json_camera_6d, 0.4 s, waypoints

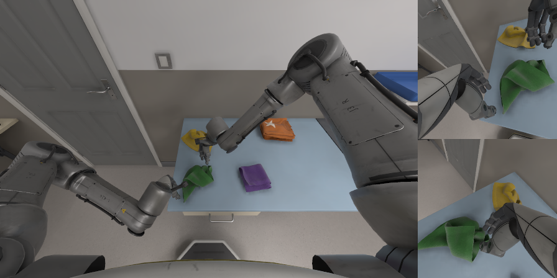R -19 107 725, 1 91 41, -37 -38 85, 27, tips 15 29 134, 25 73 135, 6 73 135, -11 73 131. L -151 241 642, 25 65 72, 53 53 -66, 42, tips 14 -22 134, 25 -80 136, 7 -79 135, -11 -80 131. Base. Head 0 48. Camera 1498, 0 -67 -75
{"right": {"position": [-0.019, 0.107, 0.725], "rotation": [-0.928, 0.158, -0.338, -0.373, -0.377, 0.848], "gripper": 0.027, "thumb": [0.015, 0.029, 0.134], "index": [0.025, 0.073, 0.135], "middle": [0.006, 0.073, 0.135], "ring": [-0.011, 0.073, 0.131]}, "left": {"position": [-0.151, 0.241, 0.642], "rotation": [0.811, -0.546, 0.211, 0.528, 0.528, -0.665], "gripper": 0.042, "thumb": [0.014, -0.022, 0.134], "index": [0.025, -0.080, 0.136], "middle": [0.007, -0.079, 0.135], "ring": [-0.011, -0.080, 0.131]}, "base": [0.000, 0.000, 0.000], "head": [-0.001, 0.837]}

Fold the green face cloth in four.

{"right": {"position": [-0.058, 0.126, 0.760], "rotation": [-0.923, 0.154, -0.352, -0.384, -0.336, 0.860], "gripper": 0.027, "thumb": [0.015, 0.029, 0.134], "index": [0.025, 0.073, 0.135], "middle": [0.006, 0.073, 0.135], "ring": [-0.011, 0.073, 0.131]}, "left": {"position": [-0.125, 0.277, 0.666], "rotation": [0.651, -0.696, 0.305, 0.708, 0.412, -0.573], "gripper": 0.041, "thumb": [0.014, -0.022, 0.134], "index": [0.025, -0.080, 0.136], "middle": [0.006, -0.079, 0.135], "ring": [-0.011, -0.080, 0.131]}, "base": [0.000, 0.000, 0.000], "head": [-0.001, 0.837]}
